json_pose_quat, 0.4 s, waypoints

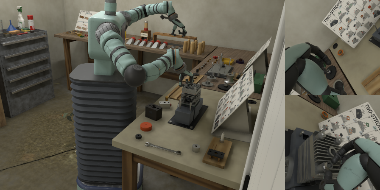R 440 -192 184, 2 1 -100, 90 43 2, 10, tips 15 23 90, 15 55 92, 6 36 56. L 418 220 365, 0 -1 -100, -91 42 0, 25, tips 14 -14 91, 13 -65 92, 5 -37 62. Base. Camera 257 -1465 694, -3 91 -41, 100 5 3
{"right": {"position": [0.440, -0.192, 0.184], "rotation": [0.003, 0.536, 0.844, 0.010], "gripper": 0.010, "thumb": [0.015, 0.023, 0.090], "index": [0.015, 0.055, 0.092], "middle": [0.006, 0.036, 0.056]}, "left": {"position": [0.418, 0.220, 0.365], "rotation": [0.002, 0.538, -0.843, 0.002], "gripper": 0.025, "thumb": [0.014, -0.014, 0.091], "index": [0.013, -0.065, 0.092], "middle": [0.005, -0.037, 0.062]}, "base": [0.000, 0.000, 0.000]}

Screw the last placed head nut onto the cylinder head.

{"right": {"position": [0.451, -0.189, 0.186], "rotation": [0.000, 0.532, 0.847, 0.001], "index": [0.015, 0.056, 0.091], "middle": [0.006, 0.036, 0.061]}, "left": {"position": [0.419, 0.219, 0.365], "index": [0.013, -0.065, 0.091], "middle": [0.005, -0.037, 0.061]}}
